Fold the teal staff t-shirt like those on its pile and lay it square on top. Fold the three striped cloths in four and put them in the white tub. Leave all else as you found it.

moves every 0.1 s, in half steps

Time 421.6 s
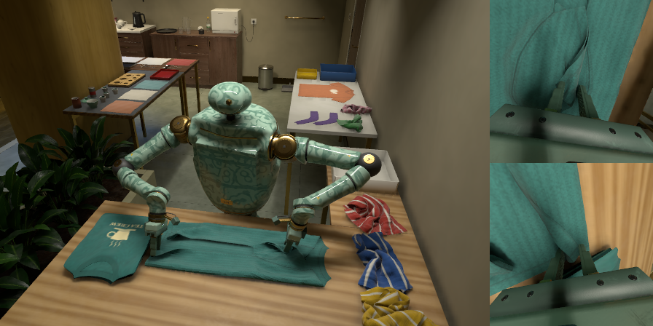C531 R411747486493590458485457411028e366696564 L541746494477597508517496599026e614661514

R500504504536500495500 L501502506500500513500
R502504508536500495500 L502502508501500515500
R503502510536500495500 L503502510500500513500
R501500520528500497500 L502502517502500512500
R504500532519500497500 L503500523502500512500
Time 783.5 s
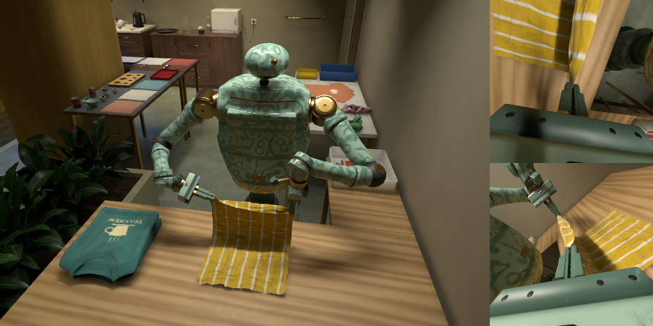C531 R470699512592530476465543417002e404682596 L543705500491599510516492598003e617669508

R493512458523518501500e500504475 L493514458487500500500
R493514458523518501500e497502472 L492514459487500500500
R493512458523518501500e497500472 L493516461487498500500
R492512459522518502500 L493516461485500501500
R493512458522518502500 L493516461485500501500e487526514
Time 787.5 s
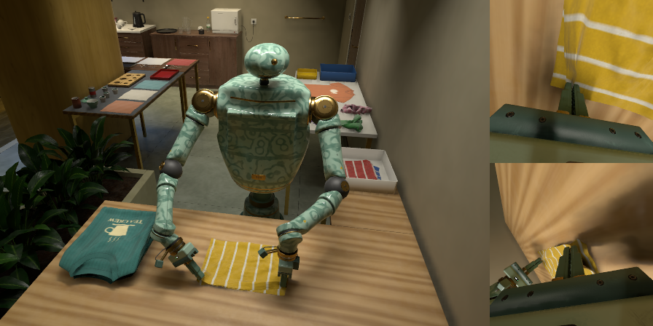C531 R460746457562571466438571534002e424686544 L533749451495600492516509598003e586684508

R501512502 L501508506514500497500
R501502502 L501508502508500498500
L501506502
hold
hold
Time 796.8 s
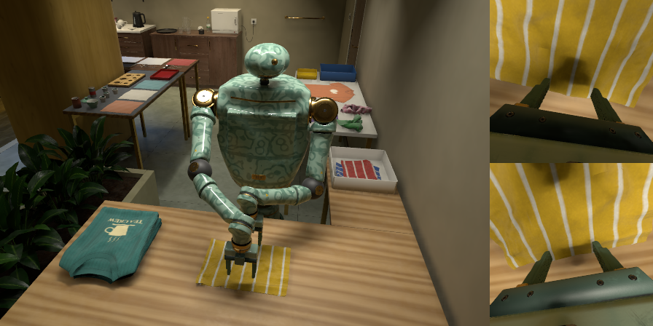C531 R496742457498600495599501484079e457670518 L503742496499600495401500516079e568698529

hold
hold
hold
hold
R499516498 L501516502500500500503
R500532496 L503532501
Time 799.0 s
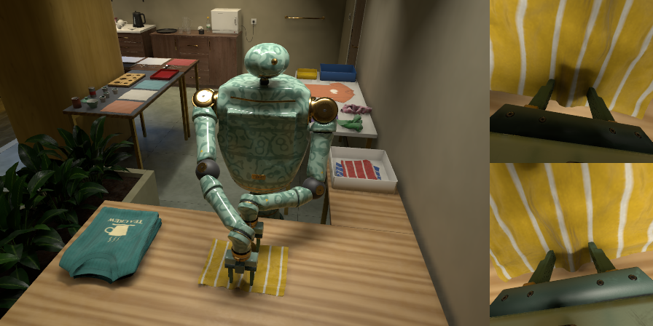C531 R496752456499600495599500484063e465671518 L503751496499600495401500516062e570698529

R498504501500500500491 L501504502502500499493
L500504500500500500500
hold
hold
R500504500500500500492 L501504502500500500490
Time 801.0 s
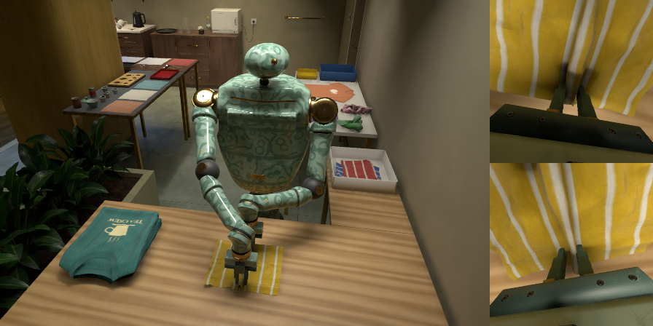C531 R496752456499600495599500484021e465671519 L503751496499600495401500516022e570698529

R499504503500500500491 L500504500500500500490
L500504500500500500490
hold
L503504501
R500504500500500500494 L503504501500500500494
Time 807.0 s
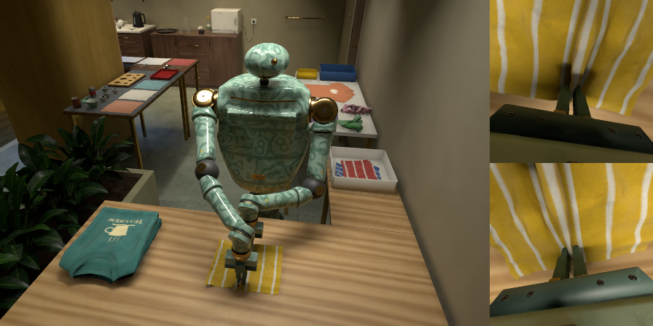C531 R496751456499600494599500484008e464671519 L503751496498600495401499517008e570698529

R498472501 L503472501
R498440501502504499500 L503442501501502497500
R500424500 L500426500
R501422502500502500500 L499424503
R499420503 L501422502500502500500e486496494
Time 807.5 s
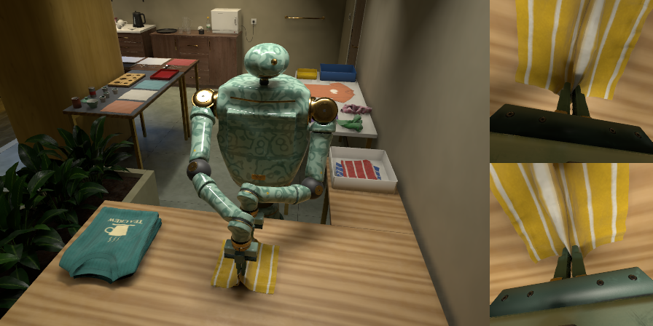C531 R496737456499600495598500482005e456670517 L503737496499600495402500517006e568698529

R496420502501502502500 L502422499e494486476
R496418502501508502500 L504420498500508500500e509470445
R495414503500512500500 L508416498500512500500e529448410
R492418506500516500500 L513420500500516500500e539430395
R488426507502520499500 L518428500501518497500e539420402
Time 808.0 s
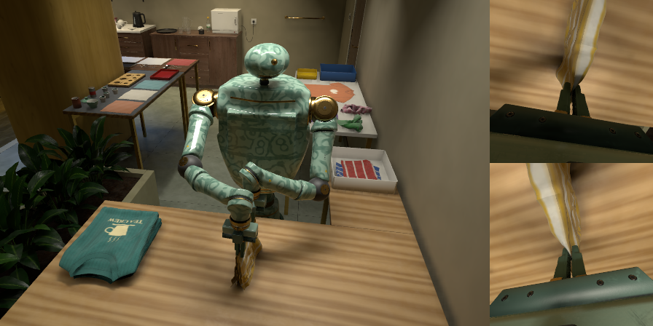C531 R495716457499600494597500474005e449663515 L505715496498600494403499526006e572688513

R488436507502520499500 L518438500502520499500e533424421
R487448509500522500500 L518448500502522499500e528436442
R486456512500524500500 L519458497501524497500e524444456
R483460511499528498500 L520462496501526497500e521448464
R484466513500530496500 L521466493501530497500e522454470
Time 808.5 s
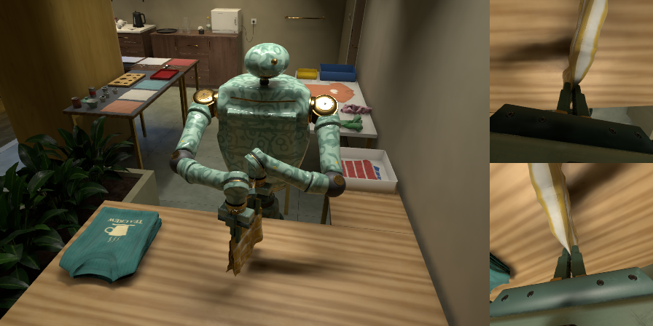C531 R491702459498600494589499454005e442657513 L510702495498600494411501546006e579671497

R483470516500532496500 L522470490500532496500e522456473
R483472518498532496500 L520472491497532495500e520458478
R484474517498532496500 L519474490498532496490e520462482
R486474516498532496500 L519474490498532496500e521464484
R487476518498530496500 L518476488498530496500e519466485
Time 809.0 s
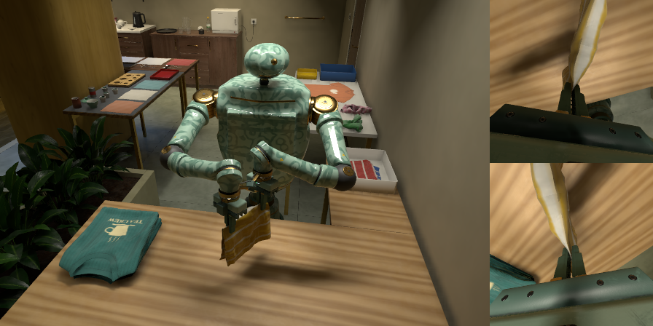C531 R487695463500600493571495430005e434653514 L515695492500600493429505570004e585660492

R488476520496530497500 L518476486496530497500e518466488
R490478519496530497500 L516478487496530497500
R491480521498528496500 L514480488496528497500
R493480522499528498500 L515480485496528497500
R492482520497528499500 L512482484496530497500
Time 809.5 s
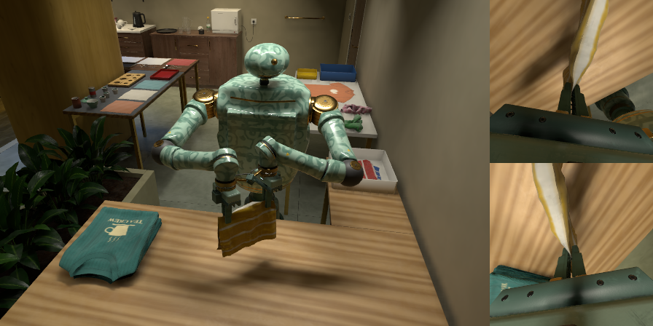C531 R484689469500599489549491413005e427648515 L520689488500599490451509587004e589655490

R493482522496530497500 L512482484496530497500e513484495
R493484522496530497500 L512484484496528497500e514486497
R493486522497528499500 L509486484495528498500e512496501
R496488522497528499500 L507488483495530498500e510498502
R497490524497530499500 L507488483496530497500e511492499
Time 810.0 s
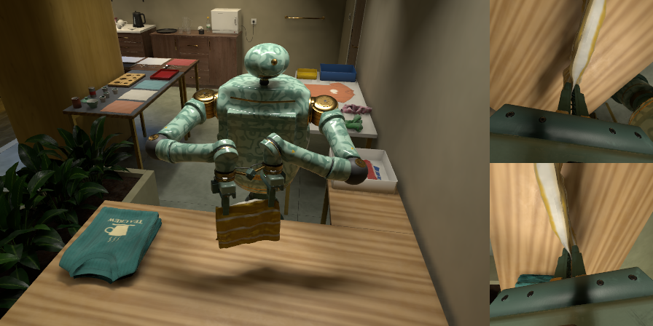C531 R483685474498599486524487404005e422643517 L522685484498599486477513596004e592653490

R497488524497530499500 L504488482497530499500e510498502
R499490523497530499500 L504490482496530500500
R501490522497528499500 L501492481496528500500
R501492522497528499500 L501492481496530500500e504506503
R501494522497530499500 L500492482497530499500e504498500
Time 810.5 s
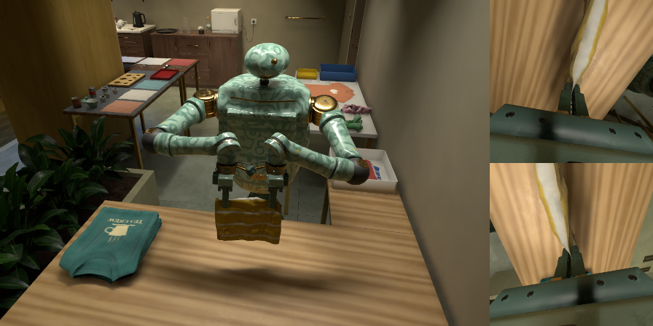C531 R482683480494599484496484401005e420637517 L523682479494599484504516599004e594654490

R502494521498528501500 L500494482497526499500e504504503
R501496515498516501500 L499496489498516501500e502508504
R501498506500506500500 L501500497498506501500
hold
hold
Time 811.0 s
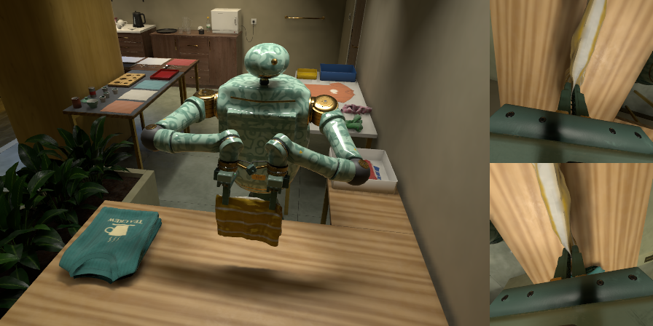C531 R483682483492598484482483403005e420634517 L523682476492598484517517597004e595655491

hold
hold
hold
hold
hold
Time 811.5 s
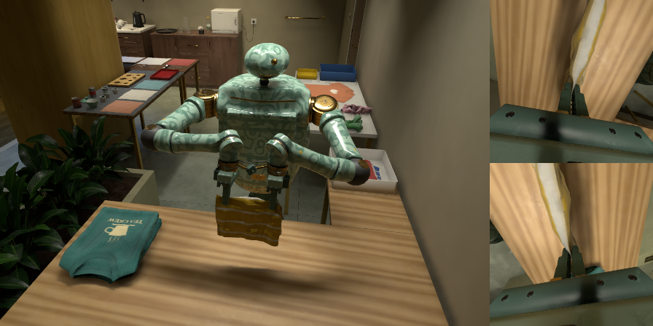C531 R483682483492598484483483403005e420634517 L523682476492598484517517597004e595654491

hold
hold
B499500504
B496501512
B492502524
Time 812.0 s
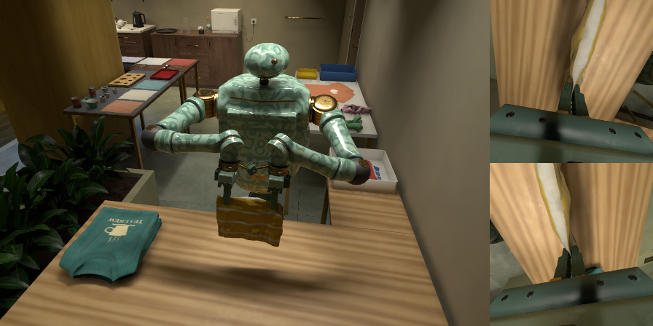C531 R484682483492598484484483403005e421634516 L525682476492598484515517597004e596654493

L502498504 B488504535
B485505546
B482505554
B479505563
B477505570
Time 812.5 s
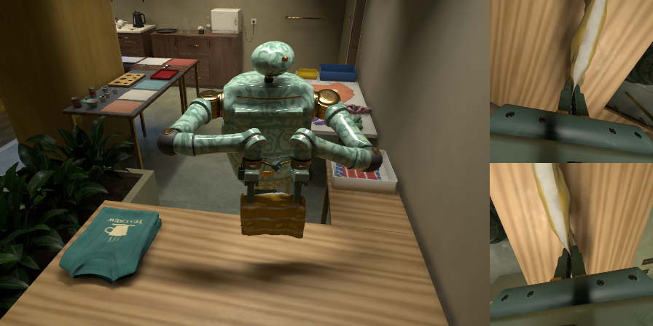C531 R507682486495598483502483401005e439634507 L548682487495598483497517598004e615654516

B476506573
B474506577
B473506580
B474506578
B475506577
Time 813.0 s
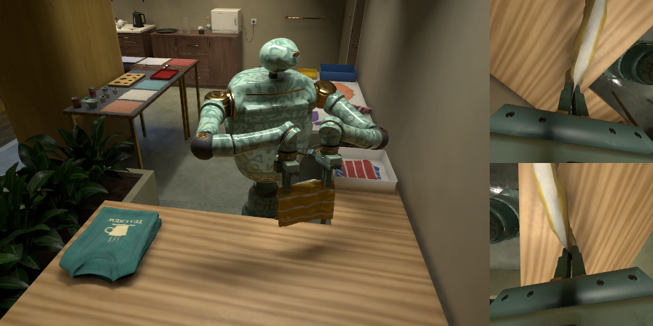C531 R540682500500598482530483406005e469634500 L579682512500598482470517594004e635654559

B476506572
B478506566
B480505560
B483504552
B487504542
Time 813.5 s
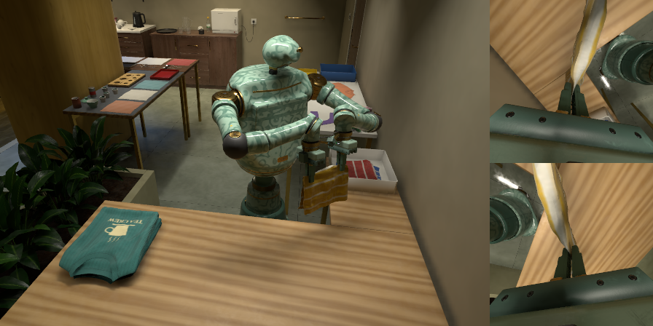C531 R563682518504598482551483416005e494634501 L598682539505598482448518584004e642655598

B490503532
B493502520
B497501509
B499502506
B499505513
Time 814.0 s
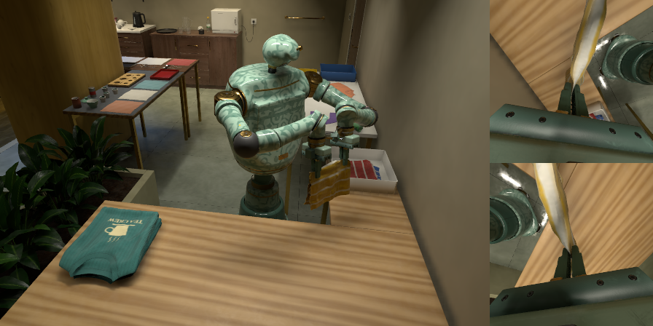C531 R570682524506598483557483420005e502634502 L603682548506598483442518580004e642654610

B498508526
B497512538
B496515547
B495518556
B494521564
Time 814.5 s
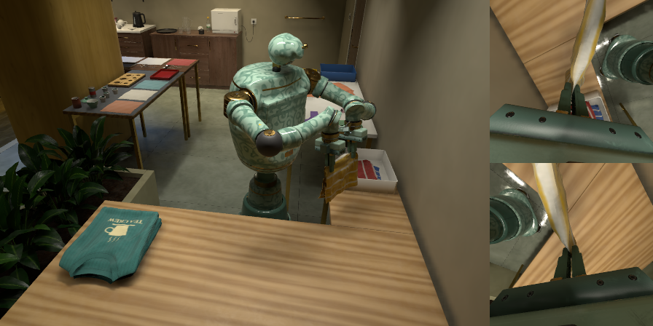C531 R588682538508598484569483429005e524634506 L617682566509598484431517570004e647654633

B493523570
B492524574
B492525578
B492525579
L498498501 B493524578
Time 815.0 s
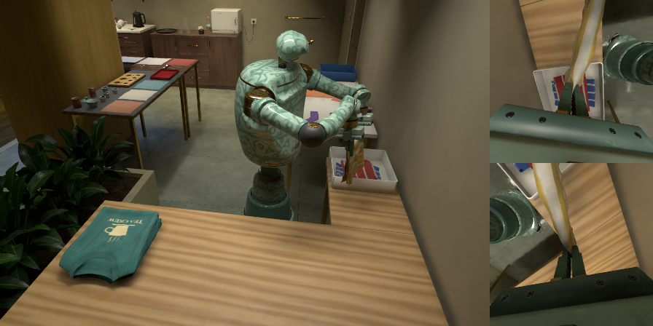C531 R617682570512598487586483451005e564634522 L637682606513598487414517548004e647654678

B493524577
B493523572
B493522567
B494519559
B495516550
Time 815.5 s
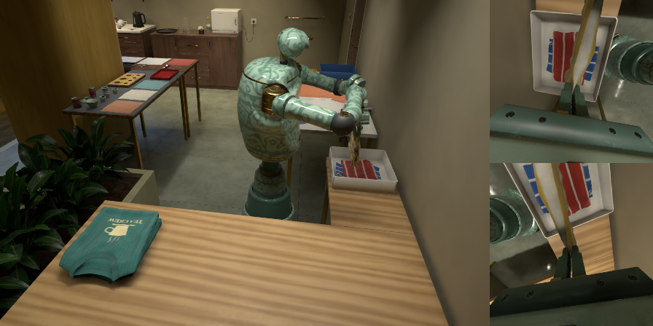C531 R634682607515598490595483475005e596634546 L644682646516598490405518524004e635654719

B497513540
B498510531
B499506519
hold
hold
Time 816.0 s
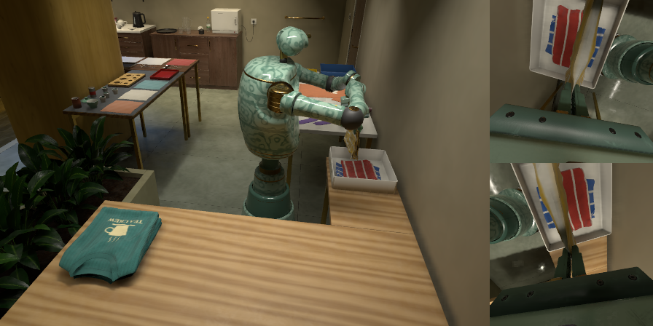C531 R638682622516598492597483485005e606634557 L644682662516598492403518515004e628654733

hold
hold
hold
hold
hold
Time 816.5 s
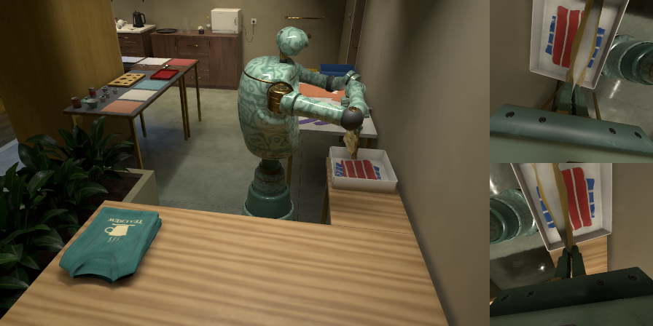C531 R638682621516598492597483485005e606634557 L644682661516598492403517515004e628654732

hold
hold
hold
hold
hold
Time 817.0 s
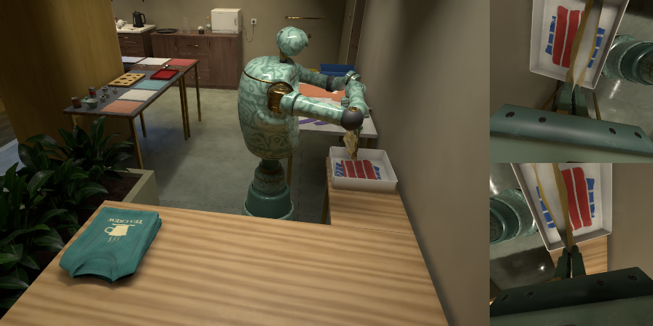C531 R638682621516598492597483485005e606634557 L644682661516598492403517515004e628654732

hold
hold
hold
hold
hold
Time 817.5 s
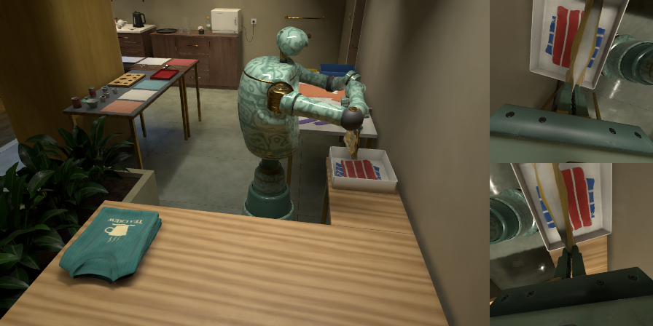C531 R638682621516598492597483485005e606634557 L644682661516598492403517515004e628654732

hold
hold
hold
hold
R522502495500500496500 L522502495500500496500
